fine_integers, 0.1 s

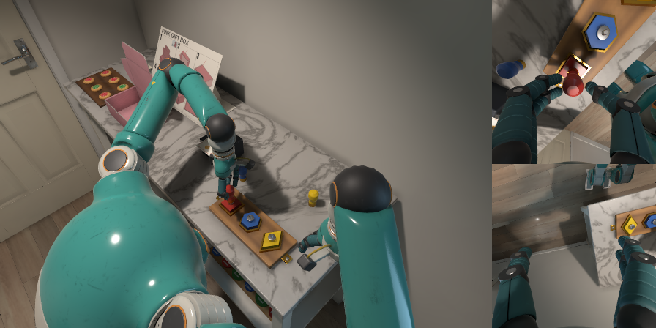R 330 -298 1141, 0 0 -100, 0 100 0, 126, tips 0 -75 146, 12 74 147, -12 74 147. L 326 117 966, -1 -1 -100, -72 -69 1, 34, tips 0 26 146, 12 -25 146, -12 -25 146. Base. Camera 89 -449 1702, 33 61 -72, 85 -52 -6
33027,-29848,114098,2,-31409,4,12610,0,-7491,14558,1152,7366,14673,-1151,7366,14673,32581,11715,96601,28813,-12308,-95,3421,0,2609,14557,1151,-2544,14627,-1151,-2500,14634,0,0,0

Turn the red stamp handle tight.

33014,-29852,114107,1,-31414,0,12610,0,-7487,14559,1152,7360,14675,-1152,7360,14675,32666,11653,96601,30901,-5104,-61,3438,0,2619,14553,1152,-2488,14619,-1151,-2518,14630,-7,-8,-2
